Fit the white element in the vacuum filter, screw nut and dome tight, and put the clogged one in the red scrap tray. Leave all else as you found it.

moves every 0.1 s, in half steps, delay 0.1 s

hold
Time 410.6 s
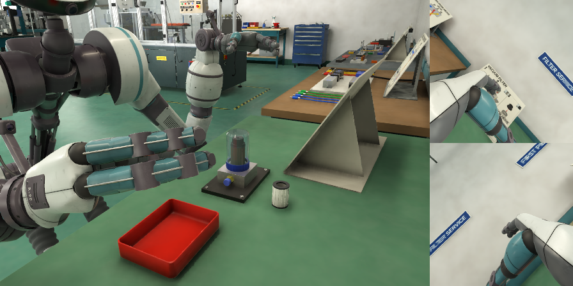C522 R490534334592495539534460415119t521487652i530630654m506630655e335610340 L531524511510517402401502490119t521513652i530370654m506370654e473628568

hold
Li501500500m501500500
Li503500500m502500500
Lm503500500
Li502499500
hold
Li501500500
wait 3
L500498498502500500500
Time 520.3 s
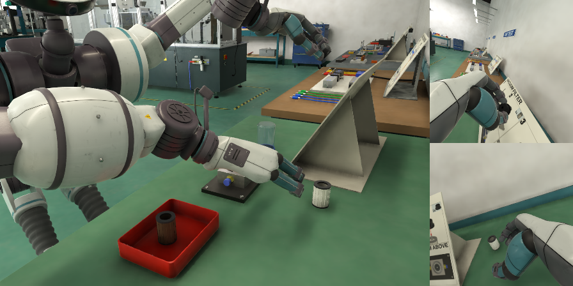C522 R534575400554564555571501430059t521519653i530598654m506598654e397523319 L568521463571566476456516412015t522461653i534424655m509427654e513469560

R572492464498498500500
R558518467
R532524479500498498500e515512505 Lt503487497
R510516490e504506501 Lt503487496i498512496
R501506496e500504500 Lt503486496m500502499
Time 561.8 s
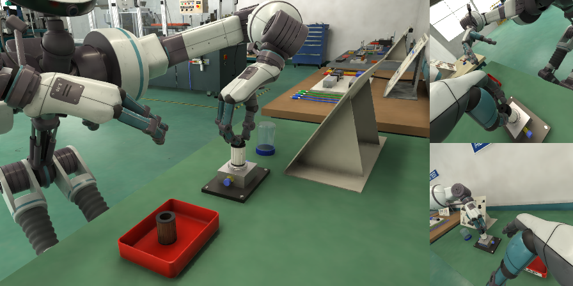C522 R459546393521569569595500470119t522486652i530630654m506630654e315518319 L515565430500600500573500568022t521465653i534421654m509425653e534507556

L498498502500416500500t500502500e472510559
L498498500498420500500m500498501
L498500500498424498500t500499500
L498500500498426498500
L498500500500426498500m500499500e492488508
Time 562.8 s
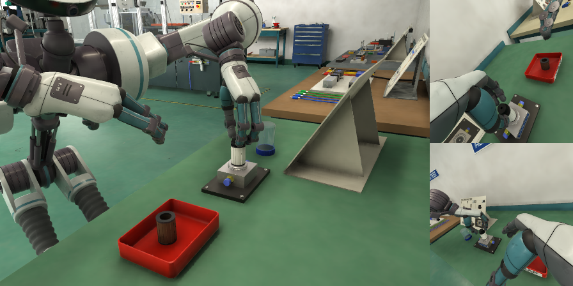C522 R459546393521569569595500470119t522486652i530630654m506630654e315518319 L515564430499600500448500585034t522469653i534415655m509415654e527501566

L498502498502410498500
L500498498502406498500e507404382
L498500498502400498500
L498500498504394499500e499412353
L498500498504390499500
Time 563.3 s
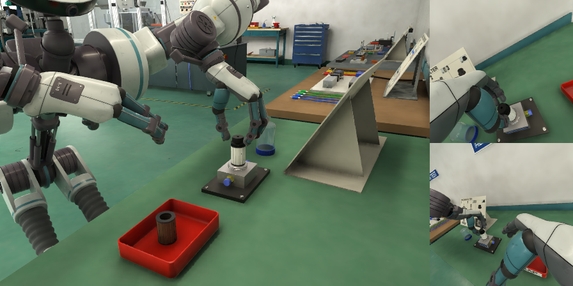C522 R458546393521569569595500470119t522486652i530630654m506630654e315518319 L515564430499600499405499531034t522469653i534415655m509415654e530482542

L498500498504388499500t500498500i500502500m500502500
L498500500506388499500t500495500i500506500m500505500e486456378
L498498500506398499500t500491500i500505500m500508500
L500498500504430499500t500496500i500505500m500505500e495490440
L500498500504462499500t500497500i500505500m500505500
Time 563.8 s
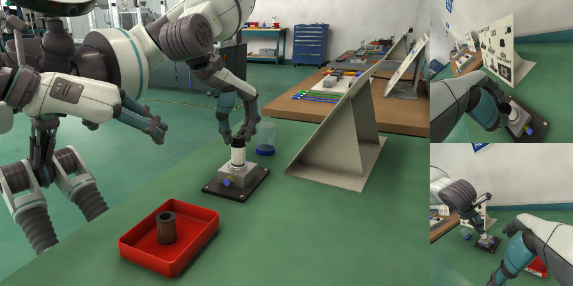C522 R458546393521569569595500470119t522486652i530630654m506630654e315518319 L514564431499600498425498434024t522464653i534420655m509420654e527468512

L500500502502484500500t500500499i499501500m501500500
L500500500t500494498i499502499m500502499
Lt501489497i499504498m500503498
Lt501491498i499504499
L500500500500504500500t500495499i499503499m500501500
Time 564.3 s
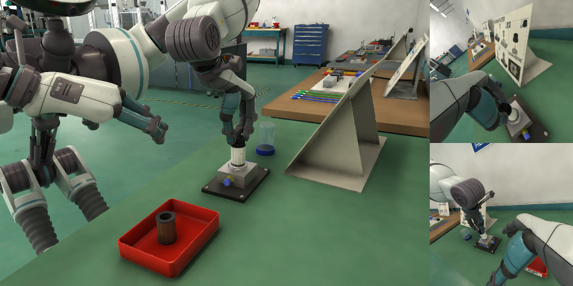C522 R458546393521569569595500470119t522486652i530630654m506630654e315518319 L514564430500600499437499422018t522461652i534422654m509424653e527468508

L500500500500518500500t500494499i499504499
L500500500500540500500t501492498m500502499
L502500500498574500500i500505499m500503499e508516556
L502500500498600500500t501491498i500506499m500504499
L502500500498612500500t502490498i499507498m500506498e517546617
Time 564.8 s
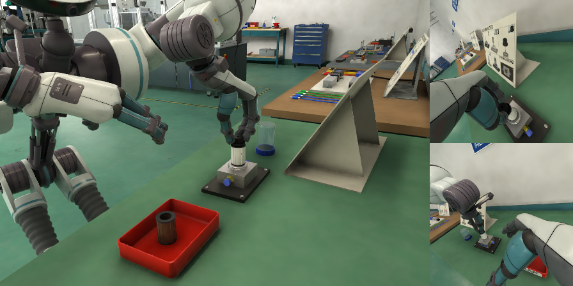C522 R458546393521569569595500470119t522486652i530630654m506630654e315518319 L514564430500600500418500442018t521460652i534421655m509423654e527469513

L502500500496612499500t502489498i499507498
L502500498496608501500t502488497i499508498m499507497
L502500498496604501500t503488497i499507498
L502500498496598501500
L502500498496594501500
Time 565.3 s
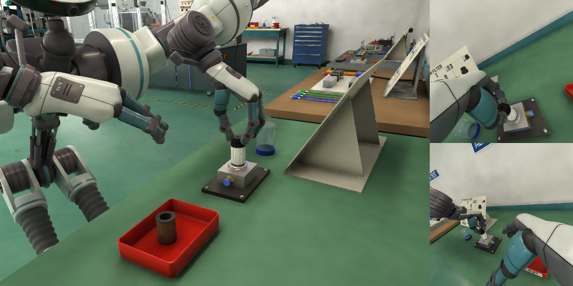C522 R459546393521569569595500470119t522486652i530630654m506630654e315518319 L515564431500600501406500535016t520460653i534423654m508423654e530484545

L500500498496588501500
L500498498497584503500
L499498496497580503500
L499498496498578502500t505488496
L497498497498574500500
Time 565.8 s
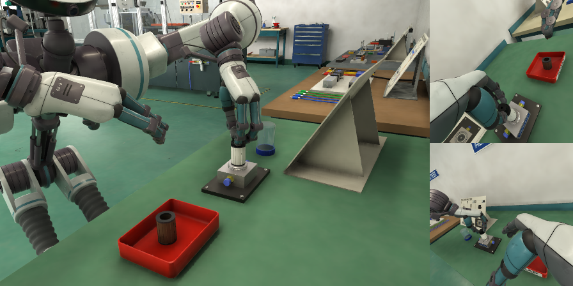C522 R459546393521569569595500470119t522486652i530630654m506630654e315518319 L515565430500600500458500591016t519461653i534424654m508424654e527503567

L497498497498572500500
L498498498498572502500
L498498498500574502500e516510478
L497498497500574502500
L497498497500576502500
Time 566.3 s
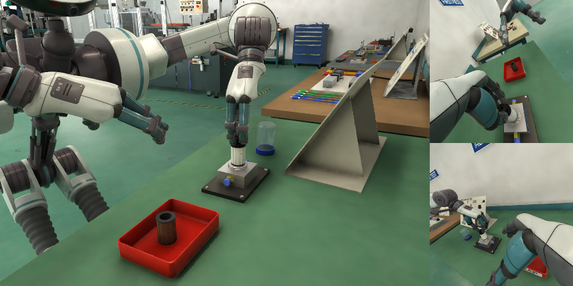C522 R459546393521569569595500470119t522486652i530630654m506630654e315518319 L516565430501600499521501598016t521461653i534424654m508425654e528508568

L497498497500582502500t502486497m500501500
L497498497502586502500t501489497i499504499
L497498497502574502500t500496499i500502500
L498498498502554502500t500501500i500501500m500500499
L498500498502528500500i500500499m500499500
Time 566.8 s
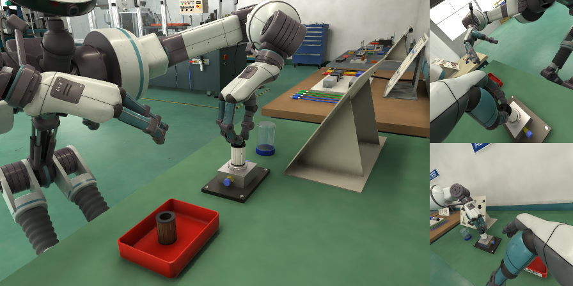C522 R459546393521569569595500470119t522486652i530630654m506630654e315518319 L516565430500600498579501562016t523462653i534423654m508427653e534506555

L498500500504506499500t499500500i500499500
L498500502504474499500t499500499m500498500
L498500502502446502500t499502499i500497500m500497500e483512545
L497500503502428502500t499506500i500494500m500492501
L497500505500420500500t499507500m500491501
